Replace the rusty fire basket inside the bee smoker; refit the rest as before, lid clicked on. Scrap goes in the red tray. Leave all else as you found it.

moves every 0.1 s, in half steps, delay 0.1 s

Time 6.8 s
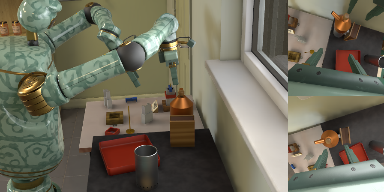C524 R523663641514599499496499400053e482615578 L487667644547588500505497400081e442611713

R527540527501508493500 L552580449502510476500e540558455
R513526513 L552578449502510476495
R505512504 L552578449502510476500
R502502501501500498500 L552576452503508477490
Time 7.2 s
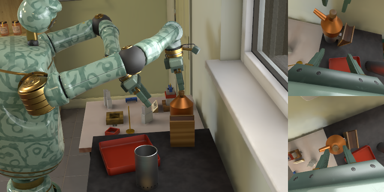C524 R527669645517599498493499400043e482619583 L498684633560580497498498400071e449623703

L549570460502508478500e521540450
L543558470501508483500e514520455
L532540483500506487500e508506465
L522522492502504491500e504502480
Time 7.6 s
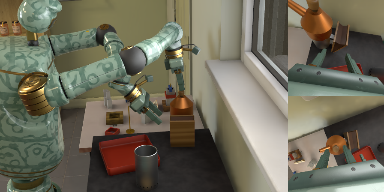C524 R527669645517599499493500400043e482619583 L506695626568573495493499400061e452628695

L511508499e502504491
Le500500500
hold
hold
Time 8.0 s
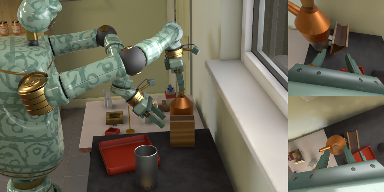C524 R527669645517599499493500400043e482619583 L509697626570571495492500400061e453629693

hold
R498500499
R497504500 L504504498
R499512502 L511510496
R499522502 L518518494
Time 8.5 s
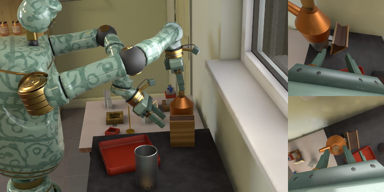C524 R527670645517599499493500400043e483620583 L509698626570571495492500400061e453629692

R499530502 L525524495498500499500
R497532500 L531530497
R498526499 L531532497
R498518499 L527528499
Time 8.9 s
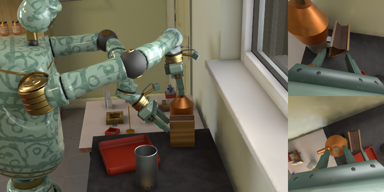C524 R527676646517599498493500400043e483623582 L515704625570571495493500400061e454635689

L523522498
L514514499
hold
hold
